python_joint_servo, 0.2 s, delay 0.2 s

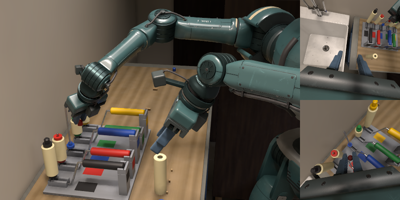R joints 97 28 -109 67 -110 88 108, 620 -299 189, 20 -50 -84, -92 -39 1, 15. L joints 123 39 -110 109 -84 56 35, 506 84 323, 44 -31 -84, -58 -82 0, 44. Torso joints 477. Base. Camera 758 752 807, -29 -83 -48, -94 34 -2
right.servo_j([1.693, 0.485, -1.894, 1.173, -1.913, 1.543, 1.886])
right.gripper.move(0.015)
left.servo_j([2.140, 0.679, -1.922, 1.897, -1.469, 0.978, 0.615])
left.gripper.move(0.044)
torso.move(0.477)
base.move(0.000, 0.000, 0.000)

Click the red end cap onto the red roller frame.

right.servo_j([1.632, 0.321, -1.874, 0.852, -1.921, 1.416, 1.647])
right.gripper.move(0.000)
left.servo_j([2.140, 0.678, -1.921, 1.897, -1.468, 0.978, 0.616])
